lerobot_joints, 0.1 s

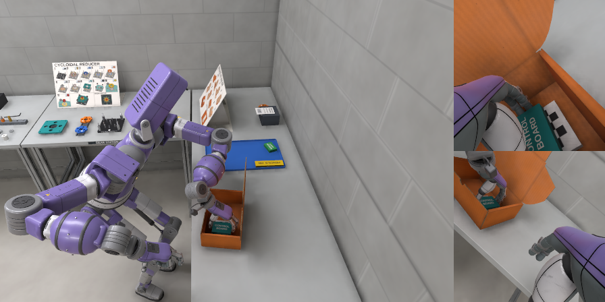R joints 90 120 -59 124 122 -49 -31, 349 -402 153, 0 0 -100, 87 50 0, 96, tips 15 -12 123, 24 106 124, 6 106 126, -10 40 66. L joints 118 2 -98 101 48 -96 109, 479 -110 30, 0 0 -100, -99 -16 0, 79, tips 15 4 124, 24 -90 125, 6 -90 125, -10 -43 56. Torso joints 329. Base. Camera 700 -898 1093, -20 76 -62, 97 26 0
{"right_j1.pos": 90.0, "right_j2.pos": 120.2, "right_j3.pos": -59.3, "right_j4.pos": 123.9, "right_j5.pos": 122.0, "right_j6.pos": -48.7, "right_j7.pos": -30.7, "right_grip.pos": 100, "right_thumb_x.pos": 14.8, "right_thumb_y.pos": -12.0, "right_thumb_z.pos": 123.0, "right_index_x.pos": 23.6, "right_index_y.pos": 105.9, "right_index_z.pos": 124.0, "right_middle_x.pos": 6.3, "right_middle_y.pos": 106.3, "right_middle_z.pos": 125.5, "right_ring_x.pos": -9.8, "right_ring_y.pos": 40.2, "right_ring_z.pos": 66.4, "left_j1.pos": 117.8, "left_j2.pos": 2.1, "left_j3.pos": -97.5, "left_j4.pos": 101.3, "left_j5.pos": 48.3, "left_j6.pos": -95.8, "left_j7.pos": 109.2, "left_grip.pos": 83, "left_thumb_x.pos": 14.6, "left_thumb_y.pos": 4.4, "left_thumb_z.pos": 124.2, "left_index_x.pos": 24.2, "left_index_y.pos": -89.8, "left_index_z.pos": 125.4, "left_middle_x.pos": 6.3, "left_middle_y.pos": -90.2, "left_middle_z.pos": 125.4, "left_ring_x.pos": -10.3, "left_ring_y.pos": -42.7, "left_ring_z.pos": 55.9, "t1.pos": 328.5, "forward.pos": 0.0, "left.pos": 0.0, "turn_left.pos": 0.0}

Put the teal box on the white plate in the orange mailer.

{"right_j1.pos": 90.0, "right_j2.pos": 120.2, "right_j3.pos": -59.3, "right_j4.pos": 123.9, "right_j5.pos": 122.0, "right_j6.pos": -48.7, "right_j7.pos": -30.7, "right_grip.pos": 100, "right_thumb_x.pos": 14.8, "right_thumb_y.pos": -12.2, "right_thumb_z.pos": 123.4, "right_index_x.pos": 23.7, "right_index_y.pos": 105.3, "right_index_z.pos": 124.2, "right_middle_x.pos": 6.4, "right_middle_y.pos": 105.9, "right_middle_z.pos": 125.4, "right_ring_x.pos": -9.5, "right_ring_y.pos": 40.2, "right_ring_z.pos": 67.1, "left_j1.pos": 117.8, "left_j2.pos": 2.1, "left_j3.pos": -97.5, "left_j4.pos": 101.3, "left_j5.pos": 48.3, "left_j6.pos": -95.8, "left_j7.pos": 109.2, "left_grip.pos": 89, "left_thumb_x.pos": 14.6, "left_thumb_y.pos": 9.0, "left_thumb_z.pos": 123.7, "left_index_x.pos": 24.2, "left_index_y.pos": -96.8, "left_index_z.pos": 125.4, "left_middle_x.pos": 6.3, "left_middle_y.pos": -97.1, "left_middle_z.pos": 125.4, "left_ring_x.pos": -10.3, "left_ring_y.pos": -42.3, "left_ring_z.pos": 57.4, "t1.pos": 328.5, "forward.pos": 0.0, "left.pos": 0.0, "turn_left.pos": 0.0}
